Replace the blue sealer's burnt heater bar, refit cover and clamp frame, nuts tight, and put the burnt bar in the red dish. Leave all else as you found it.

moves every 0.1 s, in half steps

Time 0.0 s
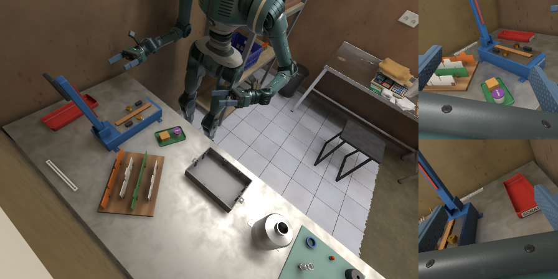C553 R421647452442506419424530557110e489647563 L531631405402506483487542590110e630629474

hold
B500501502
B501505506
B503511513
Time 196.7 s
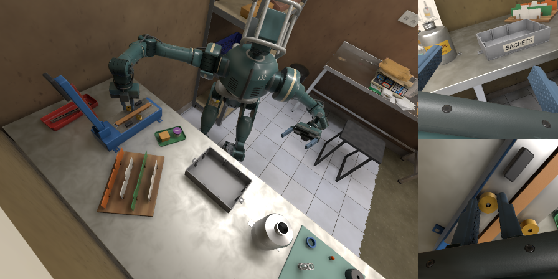C553 R441672411500600500599500516023e450637483 L629656379419506441449542575110e707681471

R500500500500458500510
R500500500500416500500e501496504
R500500500500396500500
R500498500500396500500
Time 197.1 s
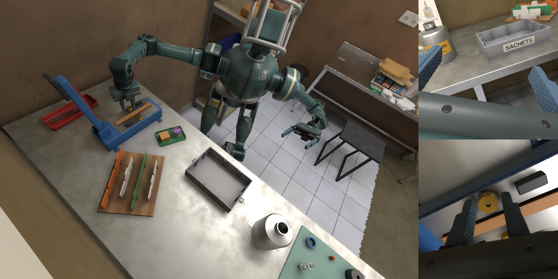C553 R441672411499600500579500561033e450636483 L629656379419506441449542575110e707681471

R500500500500396500500
R500500500500396500500
R500500500500394500500
R500500500500394500500
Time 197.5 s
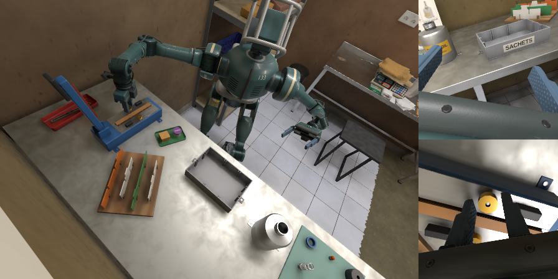C553 R441672411500600500514500599033e450637483 L629656379419506441449542575110e707681471

R500500500500396500500e501496504
R500500500500396500500
R500498500500396500500
R500500500500396500500
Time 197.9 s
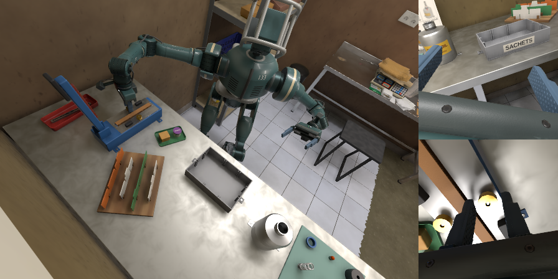C553 R441672411500600500434499575033e450636483 L629656379419506441449542575110e707681471

R500502500500396500500
R500500500500396500500
R500500500500394500500
R500500500500408500467e501496504
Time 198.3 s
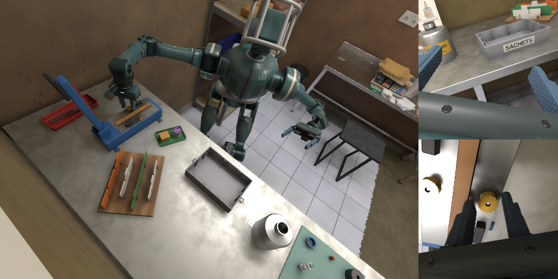C553 R441672411500600500400499509033e450637483 L629656379419506441449542575110e707681471

R500500500500478500500
R500498500500556500500
R500500500500594500500
R500500500500602500500
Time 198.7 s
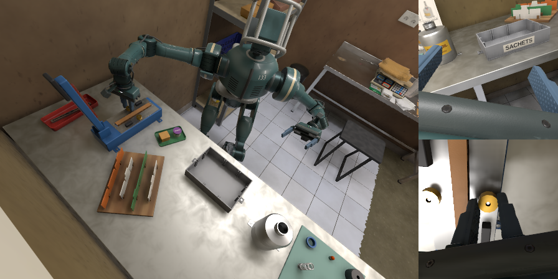C553 R441672411500600500411500545024e450637483 L629656379419506441448542575110e707681471

R500500500500604500500
R500500500500600500500
R500500500500584500500e501496504
R500500500500570500500
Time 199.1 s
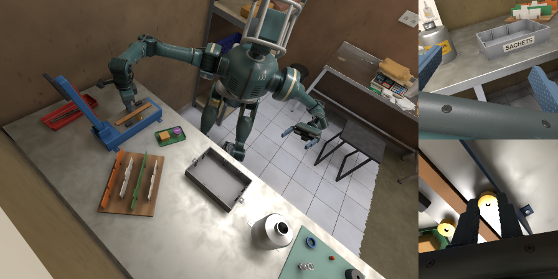C553 R441672411500600500452500588024e450637483 L629656379419506441448542575110e707681471

R500500500500562500500
R500500500500560500500
R498500500500560500500
R498500500500558500500
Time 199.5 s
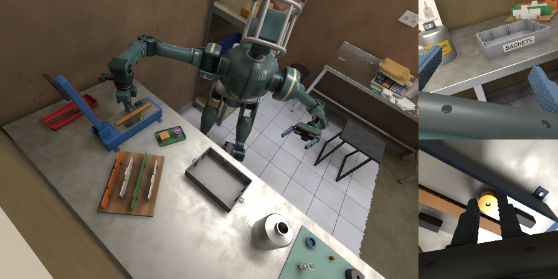C553 R441672411500600500498500600024e450637483 L629656379419506441448542575110e707681471

R498500500500538500500
hold
hold
R500500500500502500510
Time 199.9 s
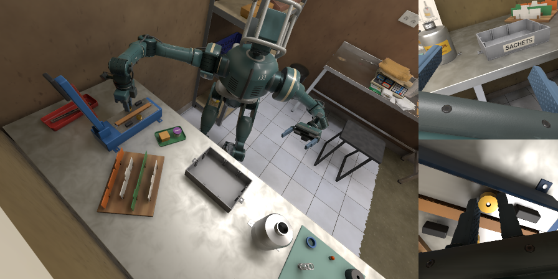C553 R441672411500600500509500600024e450637483 L629656379419506441449542575110e707681471

R500500500500502500509
hold
hold
R500498500
R500490500500498500500
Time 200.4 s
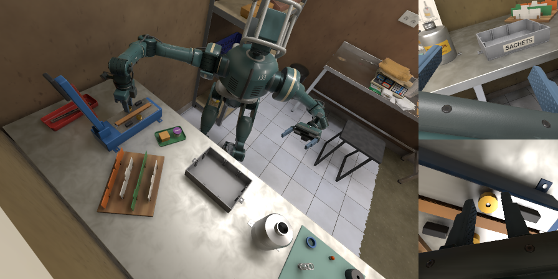C553 R440672411500600500510500600033e450637483 L629656379419506441449542575110e707681471

R502480500500494500500
R507474495500482500500
R512474489500468500500
R519482484500462500500
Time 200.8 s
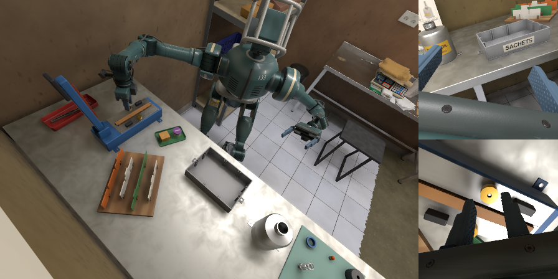C553 R441668410500600500501500600033e450635481 L629656379419506441449542575110e707681471

R523490481500460500500e504488487
R527498481500462500500e504488487
R526500479500462500500e504492487
R526500479500462500500e504494479
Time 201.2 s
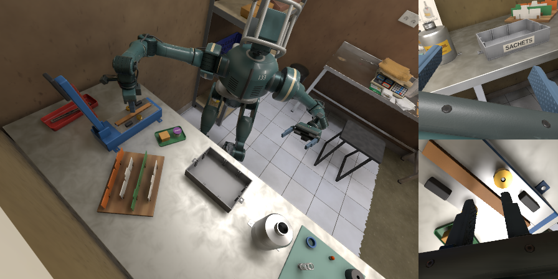C553 R446666407500600500472500596033e451633478 L629656379419506441449542575110e707681471

R526500479500462500500e504494481
R526502479500462500500e505494483
R525506481500462500500
R517516484500464500500
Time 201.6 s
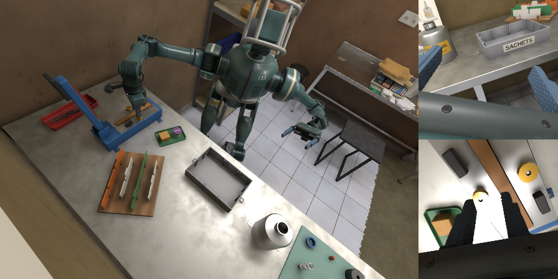C553 R453666402500600500443499582033e452632474 L629656379419506441448542575110e707682471

R512524489500466498500
R505526495500480498500
R502520500
R500512500
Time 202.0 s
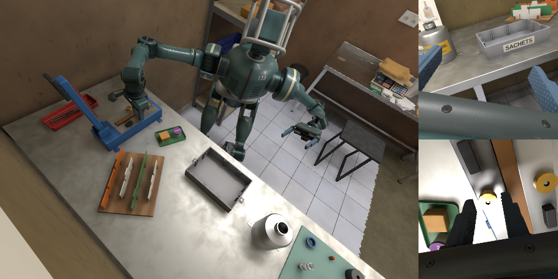C553 R454671400500600500431500572033e452633473 L629656379419506441449542575110e707681471

hold
hold
R500500500500500500468
hold
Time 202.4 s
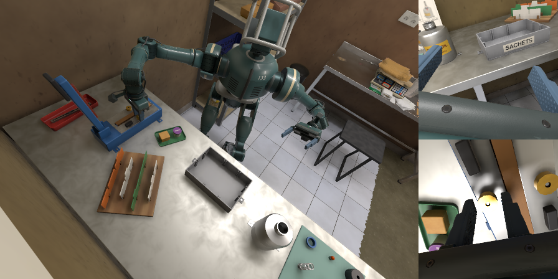C553 R454672400501600500431500572030e452633474 L629656379419506441449542575110e707681471

hold
hold
hold
hold
R500500500500542502500
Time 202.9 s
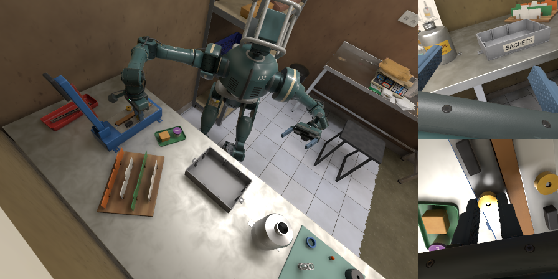C553 R454672400501600500431500572024e452633474 L629656379419506441448542575110e707681471

R500500500500582502500
R500500500500602500500
R500500500502602500500
R500500500502586500500e501494504
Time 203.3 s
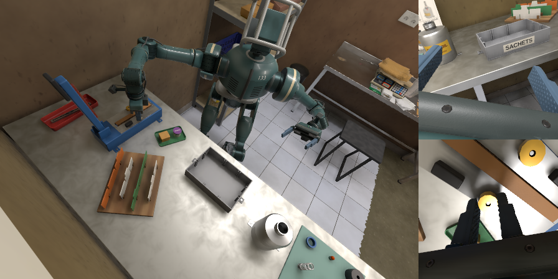C553 R454672400500600500480500598024e452634474 L629656379419506441448542575110e707681471

R500500500500568500500
R498500500500562500500
R498500500500562500500
R500500502500562500500
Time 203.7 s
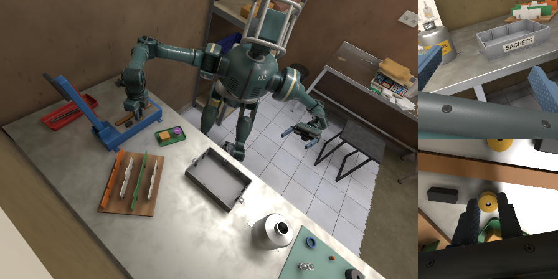C553 R454672400500600500535500594023e452633474 L629656379419506441449542575110e707681471

R500500502500558500500
R500500502502538500500
hold
hold
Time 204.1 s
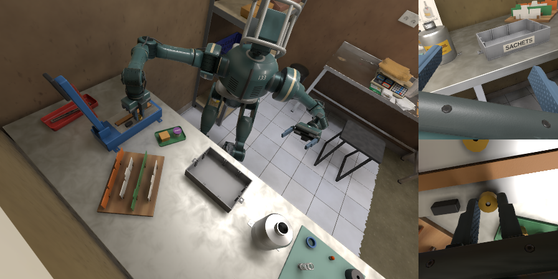C553 R454672400500600500558500582023e452633474 L629656379419506441448542575110e707681471

R500500502500504500500
hold
hold
R500500502500502500512
hold
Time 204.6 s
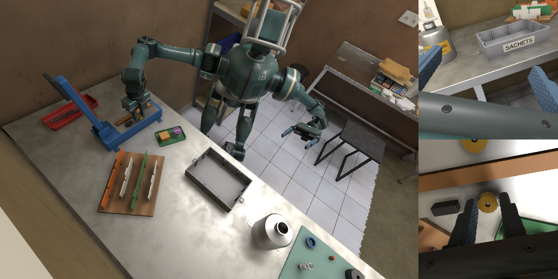C553 R454672400500600500558500581033e452633474 L629656379419506441449542575110e707681471

R500500500500502500500
hold
R500498500
R500488500
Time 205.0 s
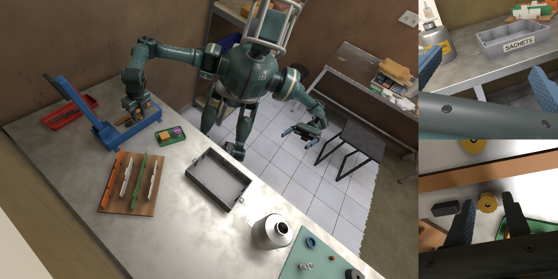C553 R454672400500600500559500581035e452633474 L629656379419506441449542575110e707681471

R500476500500498500505
R500464500497488505500
R500456502494478509505
R505452505492472512500
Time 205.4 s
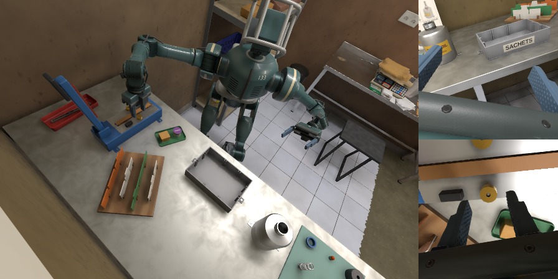C553 R454663400496600497550505586045e452631474 L629656379419506441449542575110e707681471

R508452511490468512506
R513456516490468512500
R516460521491468514506e497494527
R519464523491468514500e497494529
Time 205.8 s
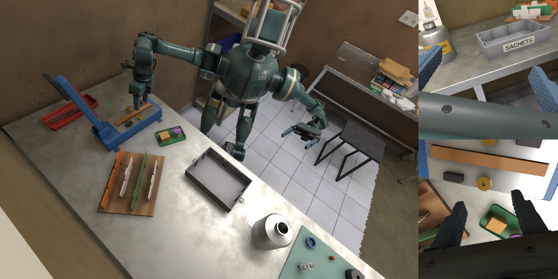C553 R457654404488598487527516595057e452630478 L629656379419506441449542575110e707681471

R521466524490470512503
R518474521494474509500
R513482516495480507500
R508490509
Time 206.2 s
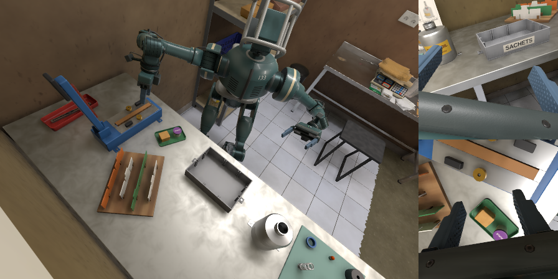C553 R461649408484597480510521597060e451630484 L629656379419506441448542575110e707681471

hold
R500500500500500500500
hold
hold
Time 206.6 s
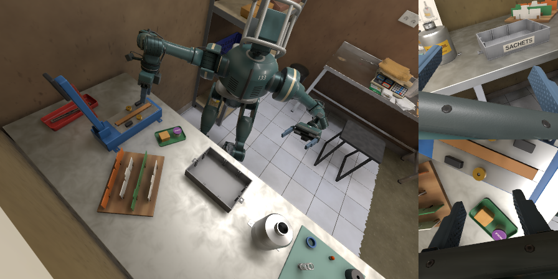C553 R461649408484597480509522597060e451631484 L629656379419506441449542575110e707681471

hold
hold
hold
hold
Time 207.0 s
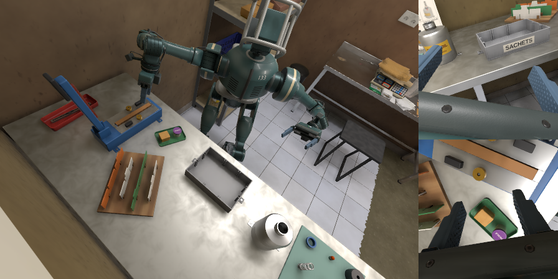C553 R461649408484597480509522597060e451631484 L629656379419506441449542575110e707681471

done
